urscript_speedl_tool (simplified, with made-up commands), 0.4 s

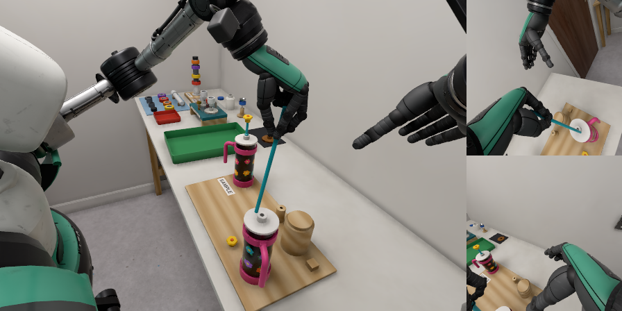R 229 162 339, -33 82 47, 82 0 58, 96, tips 15 -12 123, 21 106 124, 4 106 125, -13 107 122, -28 104 102. L 82 192 395, 0 100 5, -100 0 7, 0, tips 14 -40 124, 23 -48 125, 6 -57 126, -10 -41 61, -22 -40 55. Camera 593, 2 53 85, 100 -4 0

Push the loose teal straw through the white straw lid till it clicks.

right: speedl(in_tool([0.000, 0.000, 0.000, 0.00, 0.00, 0.00]), a=5)
right: rq_move(0)
right: set_thumb([0.000, 0.000, 0.000])
right: set_index([0.000, 0.000, 0.000])
right: set_middle([0.000, 0.000, 0.000])
right: set_ring([0.000, 0.000, 0.000])
right: set_little([0.000, 0.000, 0.000])
left: speedl(in_tool([-0.008, -0.021, 0.010, 0.00, 0.00, 0.00]), a=5)
left: rq_move(255)
left: set_thumb([0.000, 0.000, 0.000])
left: set_index([0.000, 0.000, 0.000])
left: set_middle([0.000, 0.000, 0.000])
left: set_ring([0.000, 0.000, 0.000])
left: set_little([0.000, 0.000, 0.000])
